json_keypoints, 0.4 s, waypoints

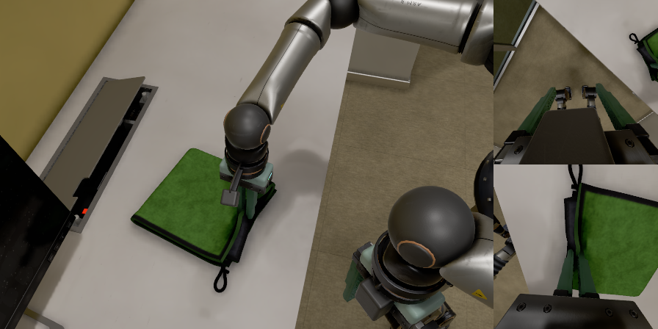R 467 -350 25, 2 0 -100, 59 -80 1, 7. L 473 -31 213, 0 0 -100, 0 -100 0, 80. Camera 708 74 798, -30 -53 -79, -86 50 0
{"right": {"points": [465.0, -350.2, 144.8, 458.8, -339.3, 24.7, 474.8, -361.0, 24.9]}, "left": {"points": [472.8, -30.7, 332.9, 472.8, -80.7, 212.9, 472.8, 19.3, 212.8]}}

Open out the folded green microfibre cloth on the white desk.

{"right": {"points": [465.7, -352.1, 149.8, 460.1, -342.0, 29.7, 474.9, -362.1, 29.9]}, "left": {"points": [473.0, -30.9, 332.8, 472.9, -80.9, 212.8, 472.9, 19.1, 212.8]}}
